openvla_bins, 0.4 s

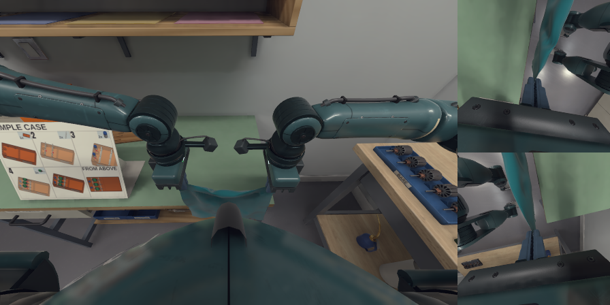R 110 90 402, 1 67 74, 1 -74 67, 2. L -122 84 406, -1 66 75, 0 75 -66, 2. Base. Head 0 48. Camera 577, 0 -67 -74

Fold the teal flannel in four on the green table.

128 128 128 128 128 128 0 128 128 128 128 128 128 0 128 128 128 128 128
